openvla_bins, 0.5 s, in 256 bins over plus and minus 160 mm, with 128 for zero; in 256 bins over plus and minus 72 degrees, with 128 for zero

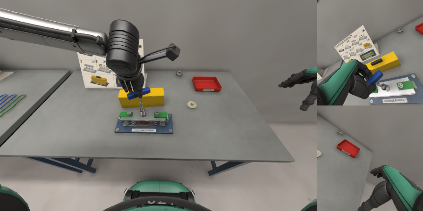R 488 -39 384, 1 65 76, 17 -75 64, 96, tips 15 -12 123, 21 106 124, 4 106 125, -13 107 122, -28 104 102. L -74 -49 396, 1 65 76, 30 73 -62, 14, tips 17 -32 124, 20 -62 124, 4 -59 125, -12 -57 121, -27 -59 110. Base. Camera 1289, 0 -65 -76

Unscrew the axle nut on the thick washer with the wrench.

128 128 128 128 128 128 255 128 128 128 128 128 128 128 128 128 128 128 128 128 128 128 127 124 122 127 105 102 0 127 128 128 128 128 128 128 128 128 128 128 128 128 128 128 128 128 128
